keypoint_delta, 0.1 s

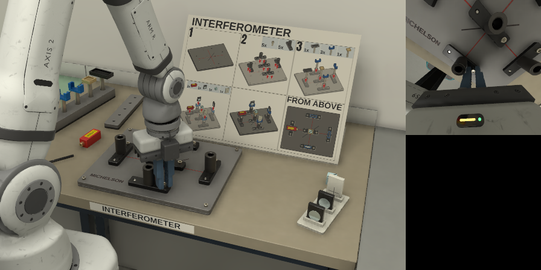R -71 636 908, 0 100 0, 89 0 45, 9. Base. Camera 670, 1 50 87, 100 -1 0

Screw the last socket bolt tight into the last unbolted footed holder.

R501500499491500496508500505 B500500500
